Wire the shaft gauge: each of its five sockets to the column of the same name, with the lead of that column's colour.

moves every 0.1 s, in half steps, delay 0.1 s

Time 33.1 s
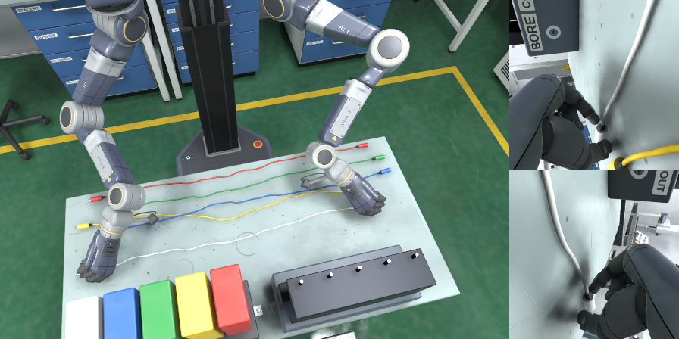C561 R393735300425564482523500403012t515528624i515566625m506544574r490540566l478539560e379701399 L587734348574564519476500597012t516472625i515434625m506456575r491460566l479461560e583659418

Rt500505500i500497500 Lt499495500i500504500
Rt500503500i500496500 Li500505500
Rt500503500i500496500 Lt500495500i501505500
R499498503t500503500i500495500 Lt500495500i501505500
Lt500495500i500505500
Rt500503500i501495500 Lt500499500i500502500
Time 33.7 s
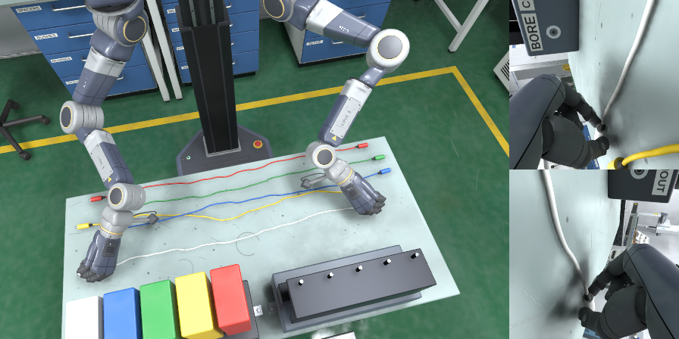C561 R393734300425564482523500403005t515532624i515561625m506544574r490540566l478539560e379701399 L587734348574564519476500597004t515467625i516440626m506456575r491460566l479461560e583659418

Rt500499500i500499500 Lt501495498i501505498m500500499l500500499
Rt500504499i501495498m500500499l501500499 L501500502t501490496i502510496m500500497r500500497l500500497
Rt501509497i502490496m500500497r500500498l501500497 Lt501487495i502513495l501500497
Rt501513496i502488496r500500497 Li502512496m500500497r500500497
Rm500500497l501500497 Lm500500497r500500497l501499497
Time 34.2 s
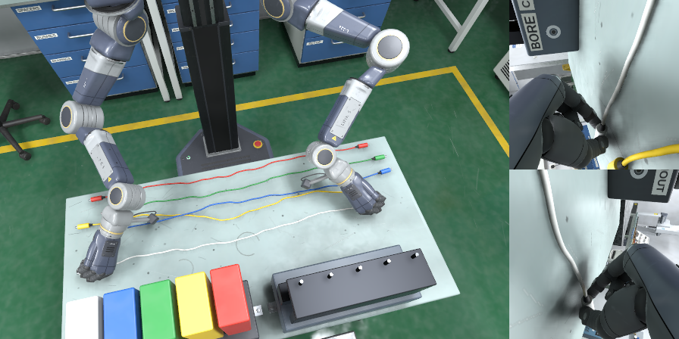C561 R393734300425564482523500403003t515533624i516558625m506544573r490540565l479539559e379701399 L587734348574564519476500597001t515465624i516442625m506456572r491460563l479461558e583659418

Rm500500497r500500497l500500498e515516503 Lm500500497
Rm500500497r500500497l500500498e532532513 Lm500500497r499500497l500500498
Rm500500497r500500497l500500498e542536516 Lt502488497m500500497r499500497l500500498
Re545534517
R501500502500500500500t502511497m500500497r500501497l500501498e544530515 Lm500500497r500499498l500499498
